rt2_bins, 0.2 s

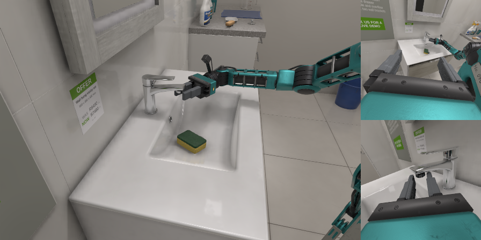R 362 -651 898, 99 17 0, 17 -99 0, 31. L 312 64 1191, 26 -93 -26, -96 -28 1, 94. Camera 729 -57 1275, -43 -70 -57, -85 52 0

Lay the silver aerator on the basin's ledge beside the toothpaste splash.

0 128 128 128 128 128 128 171 128 128 128 128 128 128 0
